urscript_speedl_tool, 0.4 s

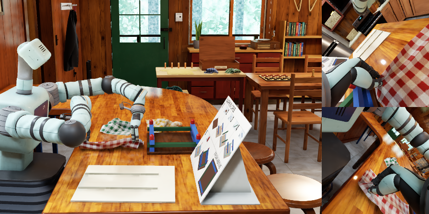R -333 573 1705, 0 100 1, 5 0 100, 0, tips 12 31 106, 19 42 105, 2 41 106. L -115 574 1698, 0 100 1, 0 -1 100, 0, tips 12 -31 105, 17 -43 106, 2 -42 105. Base. Camera 1626, 0 24 97, 100 0 0

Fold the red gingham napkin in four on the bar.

speedl(in_tool([0.000, -0.071, 0.045, 0.00, 0.00, 0.00]), a=5) # right
rq_move(255) # right
set_thumb([0.000, 0.000, 0.000]) # right
set_index([0.000, 0.000, 0.000]) # right
set_middle([0.000, 0.000, 0.000]) # right
speedl(in_tool([0.000, -0.071, 0.044, 0.00, -0.01, 0.00]), a=5) # left
rq_move(255) # left
set_thumb([0.000, 0.000, 0.000]) # left
set_index([0.000, 0.000, 0.000]) # left
set_middle([0.000, 0.000, 0.000]) # left
set_base([0.000, 0.000, 0.000])
